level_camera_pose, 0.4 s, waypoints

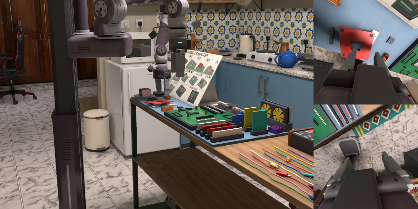R 72 216 1390, 0 100 0, 13 0 -99, 94. L 27 425 2027, 4 100 -8, 62 -9 -78, 54. Base. Camera 512, 0 24 97, 100 1 0
R518554598500600500513500401094 L507606757504600492562491422054 B500500500

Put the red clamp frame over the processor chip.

L507618755504600492562491422054
